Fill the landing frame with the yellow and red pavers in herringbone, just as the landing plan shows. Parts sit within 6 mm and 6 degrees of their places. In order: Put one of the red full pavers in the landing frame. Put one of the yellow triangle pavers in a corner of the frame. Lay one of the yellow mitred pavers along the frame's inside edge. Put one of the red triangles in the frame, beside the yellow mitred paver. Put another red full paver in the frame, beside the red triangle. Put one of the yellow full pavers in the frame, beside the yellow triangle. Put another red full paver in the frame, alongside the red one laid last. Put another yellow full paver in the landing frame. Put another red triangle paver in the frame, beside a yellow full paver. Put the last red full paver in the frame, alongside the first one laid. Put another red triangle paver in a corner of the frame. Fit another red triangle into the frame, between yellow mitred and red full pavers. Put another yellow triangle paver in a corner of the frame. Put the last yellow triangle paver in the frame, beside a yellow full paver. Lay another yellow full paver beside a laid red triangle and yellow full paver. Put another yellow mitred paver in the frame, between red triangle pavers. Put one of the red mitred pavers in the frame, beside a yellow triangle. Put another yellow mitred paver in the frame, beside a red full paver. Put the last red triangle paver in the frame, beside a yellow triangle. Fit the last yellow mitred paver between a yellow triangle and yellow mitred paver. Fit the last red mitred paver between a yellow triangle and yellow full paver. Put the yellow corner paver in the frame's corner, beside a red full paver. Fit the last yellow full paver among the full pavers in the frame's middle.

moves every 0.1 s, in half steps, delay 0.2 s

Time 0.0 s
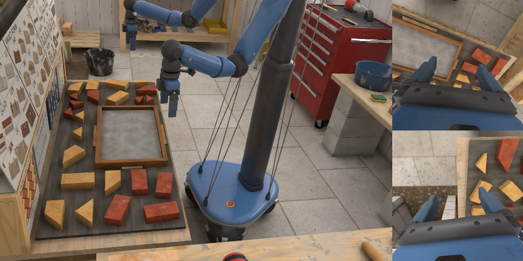C532 R427694750500600500535500406094e505643735 L490678559500600500535500406094e553645601

hold
B502502499
B506508496
B512517492
B517525488
B522531485
R498498491 B527536483
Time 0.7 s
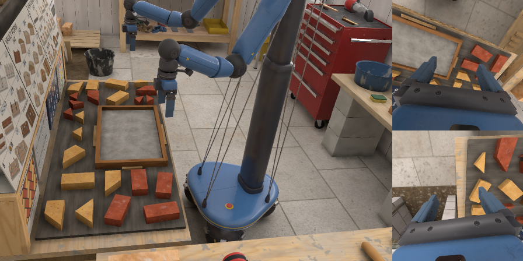C532 R426694748500600499533500406094e504643732 L486678556500600499534499406094e551645597

B530540481
B531541479
B531542478
B531542479
L501498502 B529539480
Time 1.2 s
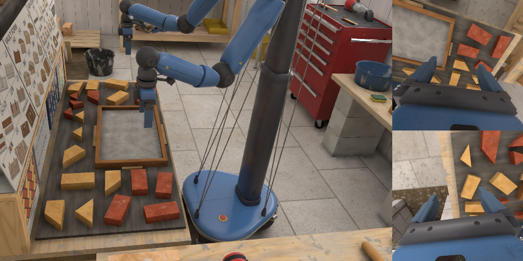C532 R423694733500600500527500404094e501643714 L469679537500600500527500404094e538645576

B526535482
B522530485
B517524489
B512516492
B506508496
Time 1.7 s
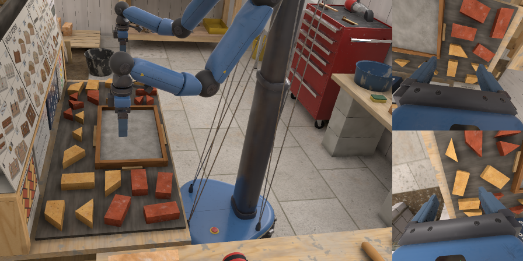C532 R420694721500600500520500402094e496643695 L452679522500600500520500402094e522645555

hold
hold
hold
hold
hold
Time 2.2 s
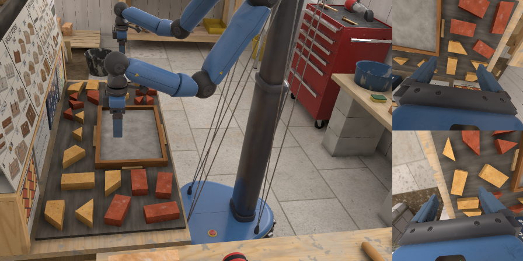C532 R420694720500600500519500402094e494643692 L450678521500600500519500402094e519645551

hold
hold
hold
hold
R501500502 L501500502
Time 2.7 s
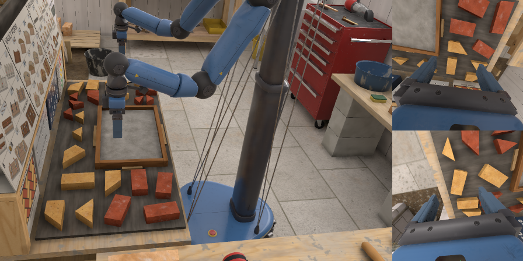C532 R419694719500600500519500402094e494643691 L449679520500600500519500402094e519645551

R500508500e500510500 L500508500e500510500
R499522498e500524500 L499524498e500524500
R500536497e500536500 L499536498e500536500
R500546500e502540499 L500546500e503542500
R501550502e500542500 L501548502e503542500
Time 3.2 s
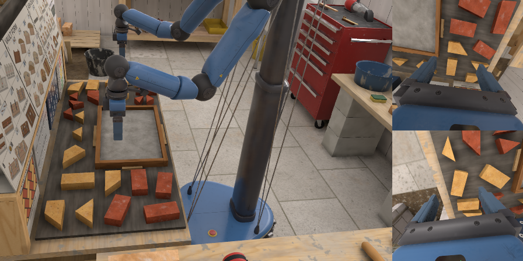C532 R420698719500600500519500402094e494645692 L449682521500600500519500402094e519648551

R501546502e500540500 L501546502e503542500
R500540500e500540500 L502540499e500540500
R500538500e500540500 L502540499e500540500
R500536500e500540500 L500538500e500540500
R500536500e500540500 L500536500e500540500
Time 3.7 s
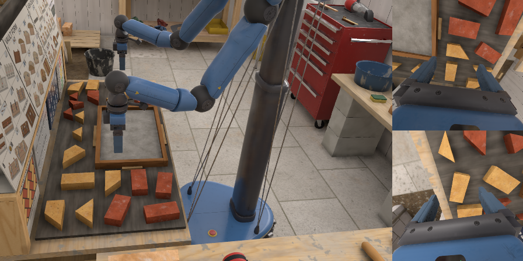C532 R420711719500600500519500402094e494657692 L450695521500600500519500402094e520659551

R500540500e500540500 L500538500e500540500
R500538500e500540500 L500538500e500540500
R500530500e500540500 L501530502e497538500
R500514500e500528500 L500514500e497526500
hold
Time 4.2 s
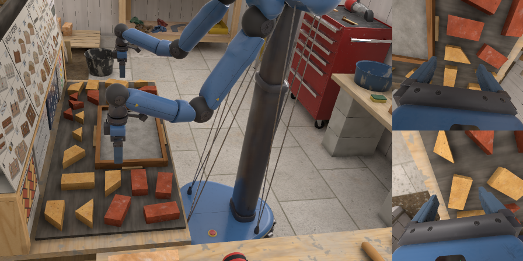C532 R420721719500600500519500402094e494668692 L449706521500600500519500402094e520670551

hold
hold
hold
R503502500 L503504497
R511506504500498500500 L517524486500498500500
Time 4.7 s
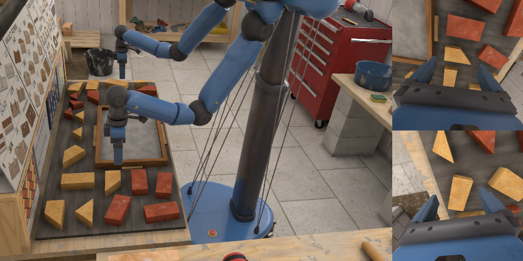C532 R420722719500600500519500402094e494671692 L449707521500600500519500402094e519674551

R519508508500498500460 L536546471500498500475
R530508512500496500460 L558556454500496500500
R541508516500494500460 L572556440500494500500
R548510518500494500500 L581554432500494500500
R549510520500494500466 L586550428500494500500
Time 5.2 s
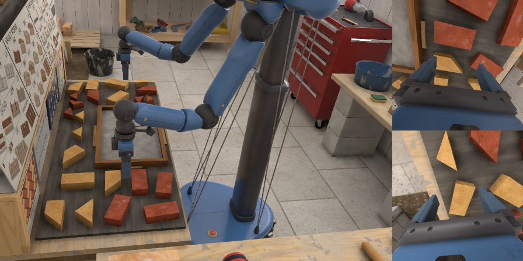C532 R425724722500600500521500402092e498673692 L459717513500600500521500402091e526677550

R548506521500492500500 L586530428500492500500
R546502519500492500500 L585510430497492500500
R542504517502494499500 L577506436497494500500
R538510516502496499500 L566508445499496498500
R527512512 L548512461499496498500
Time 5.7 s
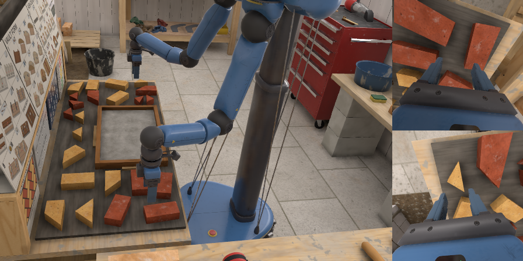C532 R438726727499600500528500404051e508678691 L483726493500600500528500404069e539681548

R516514507499498498500 L530514476
R507510502 L514508489
R503504500
hold
hold
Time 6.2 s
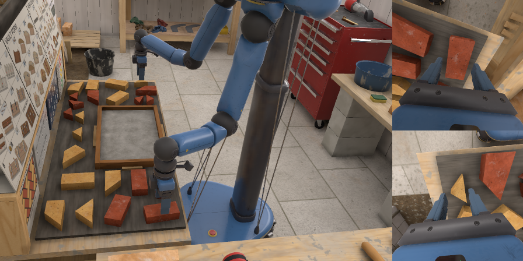C532 R443729729500600500530500405051e512680690 L492729485500600500530500405069e542681547

L499516498
L497530497
L499530498
L500520500500500500470
hold
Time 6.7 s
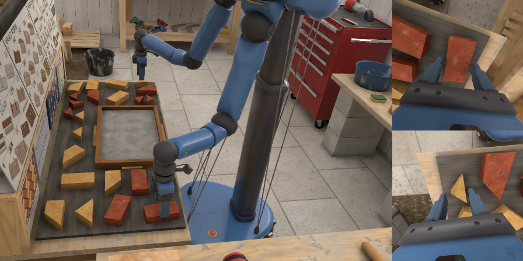C532 R443729729500600500530500405051e512680690 L492733485500600500530500405069e542681547

hold
L500500500
hold
hold
L500496500
L500480500
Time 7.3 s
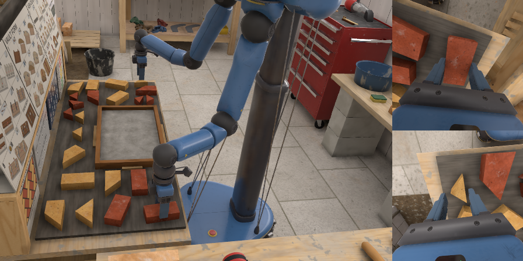C532 R443729729500600500530500405051e512680690 L492735485500600500530500405056e542681547

L500458500
L497444505500498500500
L491442515500496500500
L481450531500494500500
L472462548500490500500
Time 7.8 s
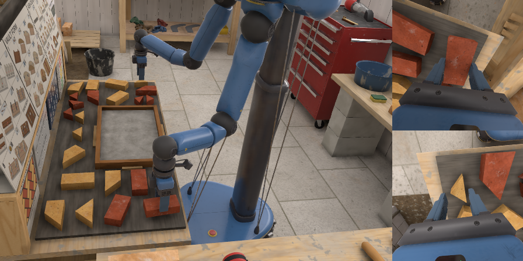C532 R443729729500600500530500405051e512680690 L491726486500600500531500405056e542681546

L459480571500484500500
L448494588501482502500
L441496599501480502500
L437496604500478500500
L437498604500476500500
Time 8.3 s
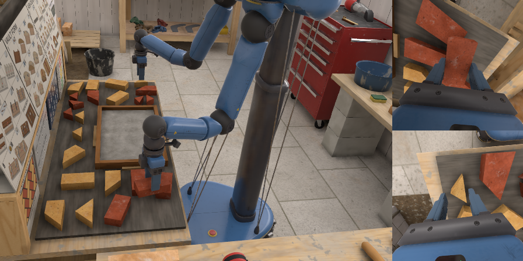C532 R443729729500600500530500405051e512680690 L480720504500600500544500410056e541682552

L437498604501476502500
L435498604501478502500
L435496604501478502500
L437496604501478502500
L436496605501478502500
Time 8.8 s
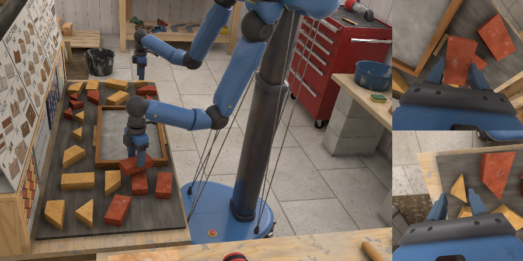C532 R443729729500600500530500405051e512680690 L462720533500600499562499422056e536682559

L436498605501478502500
L436496603501478502500
L443496595500480500500
L451496580500482500500
L464502557501486502500
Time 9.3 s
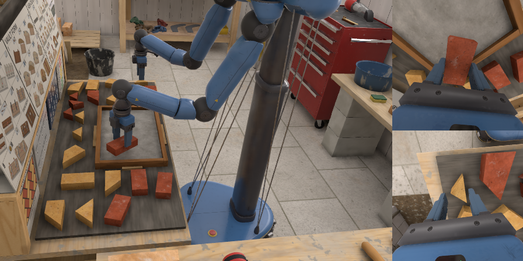C532 R443729729500600500530500405051e512680690 L445720562500600500578500437056e524678566

L476506537501492502500
L488504517
hold
hold
hold
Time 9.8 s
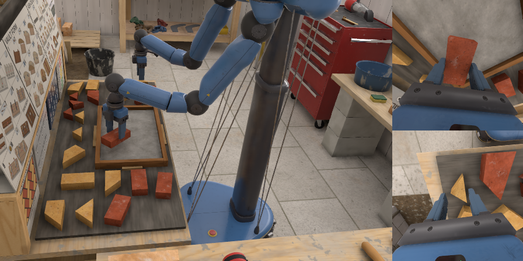C532 R443729729500600500530500405051e512680690 L438722574500600500583500444056e517674571

hold
hold
hold
L502496499
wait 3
R500504500 L500500500
R500510500 L500506500
R501512502 L500520500
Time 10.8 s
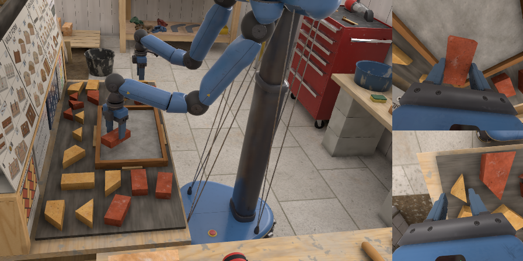C532 R443729729500600500530500405051e512680690 L438722573500600500583500444056e517674570

R501512502501500502500 L500534500
R502512499 L500536500
R502512499 L500526500
R500514500 L500514500
R501514502500500500470 L500506500500500500510
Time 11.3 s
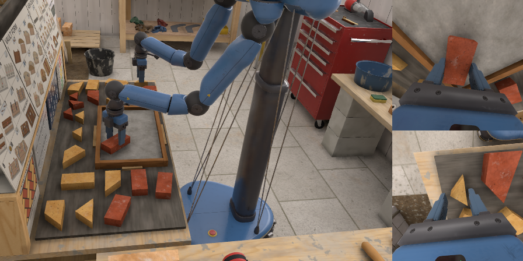C532 R443733729500600500530500405051e513680690 L437730573500600500583500444056e517675570

R503508500 L500500500
hold
hold
hold
hold
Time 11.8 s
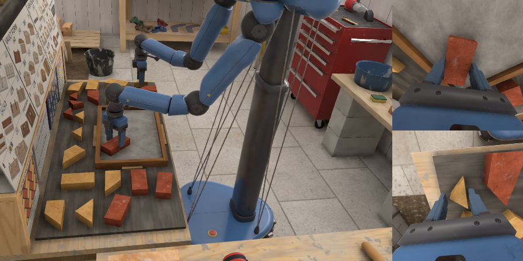C532 R443735729500600500530500405045e513680690 L437731573500600500583500444066e517675570

R500496500 L501498502
R500478500 L501486502
R500458500 L500476497500498500500
R502448493500496500500 L503474485500494500500
R505448481500490500500 L505478471502488499500
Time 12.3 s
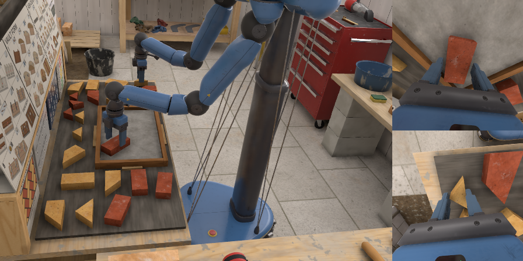C532 R443732729500600500530500405038e513680690 L437729573500600500583500444066e517675570

R510456461500480500500 L505488452500480500500
R515466439500470500500 L508496440500474500500
R521480411500456500500 L511500430500470500500
R529494389499444498500 L511500427500468500500
R534500376499438498500 L511500427500468500500
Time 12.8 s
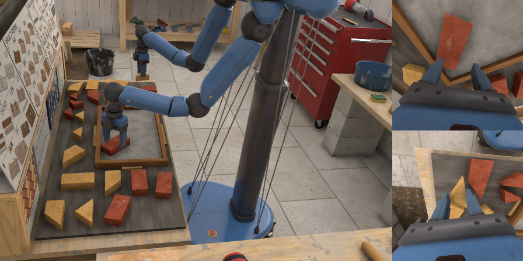C532 R446720718499600501548501412038e516682686 L439726562500600500592500460066e518675567

R533500371497434500500 L509500428500470500500
R534500370497432500500 L509500428500470500500
R533500368499432498500 L509500428498468501500
R533500368499434498500 L509500428498468501500
R534500370497434500500 L509500428500470500500
